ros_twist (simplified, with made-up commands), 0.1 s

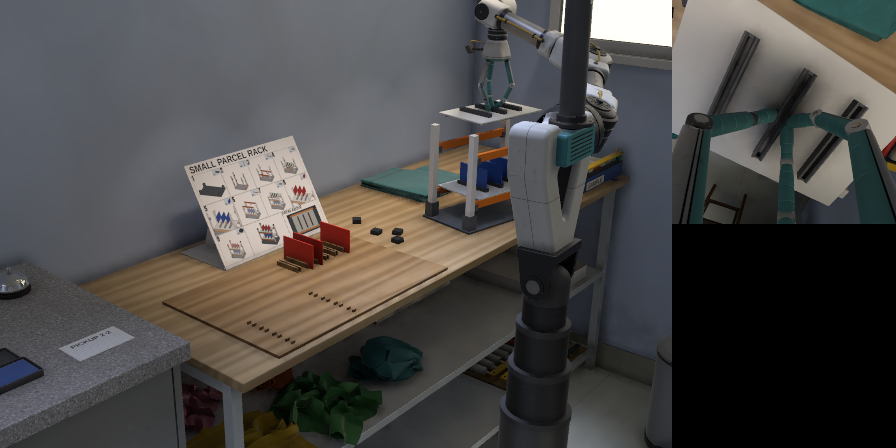R 525 -660 345, 1 1 -100, -21 -98 -2, 7, tips 0 -14 199, 4 7 197, -4 6 197. Base. Camera -732 1627 945, 59 -72 -36, -78 -63 0

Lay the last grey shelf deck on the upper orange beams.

twist: {linear: {x: -0.005, y: 0.004, z: -0.181}, angular: {x: 0.00, y: 0.00, z: 0.00}}
gripper: {position: 0.026}
thumb: {thumb_x: 0.000, thumb_y: 0.000, thumb_z: 0.000}
index: {index_x: 0.000, index_y: 0.000, index_z: 0.000}
middle: {middle_x: 0.000, middle_y: 0.000, middle_z: 0.000}
cmd_vel: {linear: {x: 0.000, y: 0.000}, angular: {z: 0.00}}
